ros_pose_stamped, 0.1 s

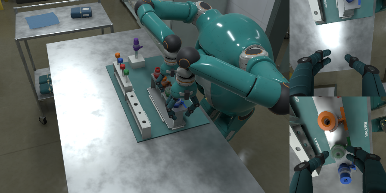R 337 83 151, 0 1 -100, -98 21 0, 44, tips 0 -31 145, 12 30 147, -12 30 147. L 401 337 251, 1 0 -100, -99 17 -1, 34, tips 0 26 145, 12 -25 147, -12 -25 146. Base. Camera 743 970 945, -23 -72 -65, -95 31 0
right_pose: {position: {x: 0.3367, y: 0.0831, z: 0.1509}, orientation: {x: -0.630, y: 0.776, z: 0.004, w: 0.002}}
right_gripper: {position: 0.0437}
right_thumb: {thumb_x: 0.0000, thumb_y: -0.0309, thumb_z: 0.1454}
right_index: {index_x: 0.0115, index_y: 0.0299, index_z: 0.1466}
right_middle: {middle_x: -0.0115, middle_y: 0.0298, middle_z: 0.1471}
left_pose: {position: {x: 0.4005, y: 0.3370, z: 0.2508}, orientation: {x: -0.643, y: 0.766, z: -0.002, w: 0.005}}
left_gripper: {position: 0.0343}
left_thumb: {thumb_x: 0.0000, thumb_y: 0.0262, thumb_z: 0.1453}
left_index: {index_x: 0.0115, index_y: -0.0254, index_z: 0.1468}
left_middle: {middle_x: -0.0115, middle_y: -0.0250, middle_z: 0.1465}
base: {forward: 0.0000, left: 0.0000, turn_left: 0.000}

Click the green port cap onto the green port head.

right_pose: {position: {x: 0.3366, y: 0.0821, z: 0.1619}, orientation: {x: -0.631, y: 0.776, z: 0.004, w: 0.002}}
right_gripper: {position: 0.0445}
right_thumb: {thumb_x: 0.0000, thumb_y: -0.0320, thumb_z: 0.1453}
right_index: {index_x: 0.0115, index_y: 0.0310, index_z: 0.1465}
right_middle: {middle_x: -0.0115, middle_y: 0.0308, middle_z: 0.1470}
left_pose: {position: {x: 0.4005, y: 0.3370, z: 0.2509}, orientation: {x: -0.643, y: 0.766, z: -0.002, w: 0.005}}
left_gripper: {position: 0.0341}
left_index: {index_x: 0.0115, index_y: -0.0252, index_z: 0.1464}
left_middle: {middle_x: -0.0115, middle_y: -0.0248, middle_z: 0.1464}
base: {forward: 0.0001, left: 0.0000, turn_left: 0.000}
